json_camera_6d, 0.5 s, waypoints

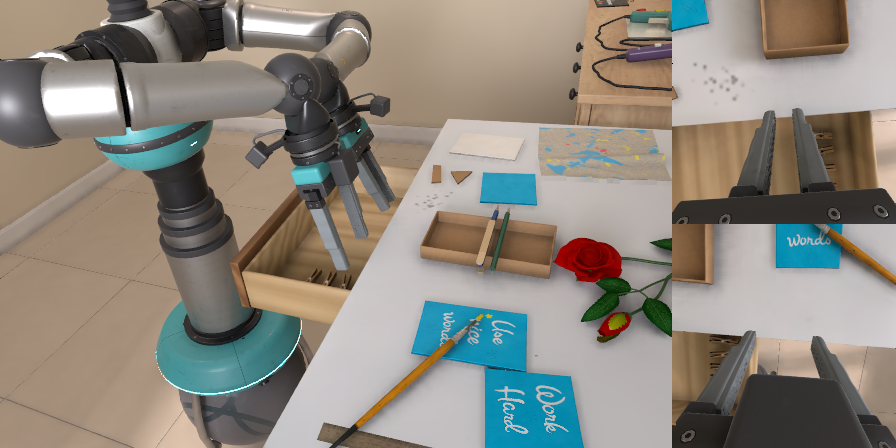R 20 28 705, 31 83 47, -39 56 -73, 60. L 84 -42 890, 50 80 33, -38 55 -74, 18. Camera 642, -12 -82 -55
{"right": {"position": [0.020, 0.028, 0.705], "rotation": [0.865, -0.049, -0.499, -0.390, 0.560, -0.731], "gripper": 0.060}, "left": {"position": [0.084, -0.042, 0.890], "rotation": [0.775, -0.247, -0.582, -0.384, 0.548, -0.743], "gripper": 0.018}}

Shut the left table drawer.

{"right": {"position": [0.014, 0.030, 0.702], "rotation": [0.867, -0.045, -0.496, -0.389, 0.559, -0.732], "gripper": 0.060}, "left": {"position": [-0.041, -0.041, 0.936], "rotation": [0.860, -0.091, -0.502, -0.377, 0.549, -0.746], "gripper": 0.018}}
